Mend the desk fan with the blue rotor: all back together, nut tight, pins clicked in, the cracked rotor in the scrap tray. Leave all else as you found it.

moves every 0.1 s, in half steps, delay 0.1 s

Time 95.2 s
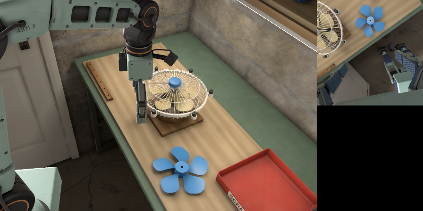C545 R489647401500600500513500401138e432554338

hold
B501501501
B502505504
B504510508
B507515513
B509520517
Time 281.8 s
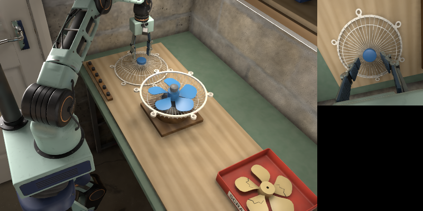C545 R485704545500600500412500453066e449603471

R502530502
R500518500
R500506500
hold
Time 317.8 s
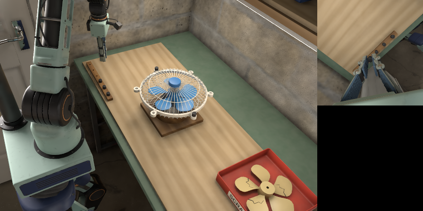C545 R446689518500600501495501400014e435570446

R590454461
R594462459
R596468459
R596474457
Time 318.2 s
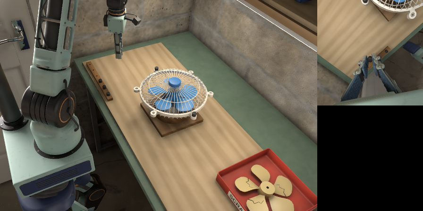C545 R465679509500600501495501400014e441565437

R596478459
R598482457
R600486457
R598490457
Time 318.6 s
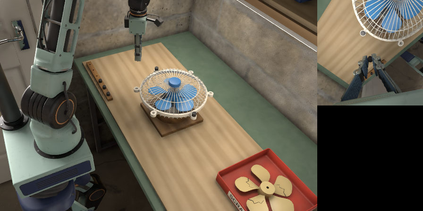C545 R486674499500600500495500400014e447563431

R598492457
R598492457
R600494457
R598498457
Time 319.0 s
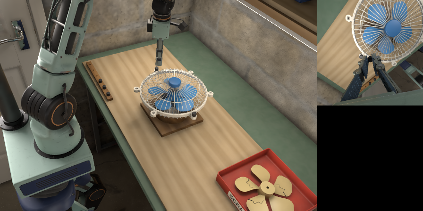C545 R507672490500600500495500400014e454564429

R600500457
R600502457
R600502457
R598502457
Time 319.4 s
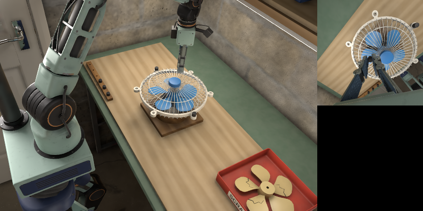C545 R528672480500600500495500400014e464568429

R598502457
R598506457
R594510459
R572518469
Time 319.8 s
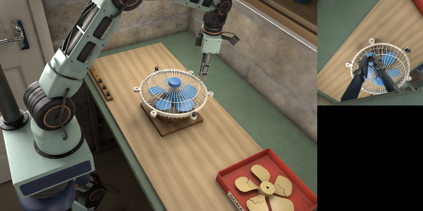C545 R550673470500600500495500400014e476575428

R548526480
R522532490
R506536496
R500524502
